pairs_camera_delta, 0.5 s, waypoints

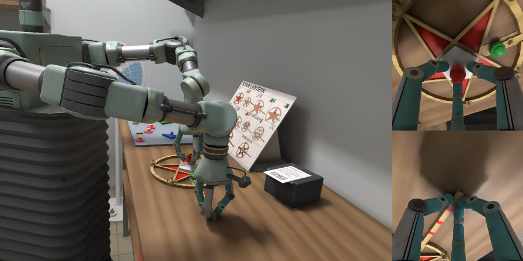R 36 203 750, -6 96 28, -96 2 -28, 7, tips 0 -17 146, 6 6 143, -6 6 143. L -17 92 1002, -6 96 28, 28 28 -92, 34, tips 0 26 147, 22 -13 146, -22 -12 146. Base. Camera 418, 6 -96 -28

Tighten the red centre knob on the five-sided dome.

R: position x=+0 y=+0 z=+0 rotation rx=-0.2 ry=+0.0 rz=+0.0 grip=-7 thumb thumb_x=+1 thumb_y=+14 thumb_z=-7 index index_x=-5 index_y=-11 index_z=-5 middle middle_x=+5 middle_y=-6 middle_z=-4 | L: position x=+0 y=+0 z=+1 rotation rx=+4.4 ry=-68.2 rz=-19.9 grip=-1 thumb thumb_x=+0 thumb_y=+0 thumb_z=+0 index index_x=-1 index_y=+1 index_z=-1 middle middle_x=+0 middle_y=+0 middle_z=+0 | base forward=+0 left=+0 turn_left=+0.0
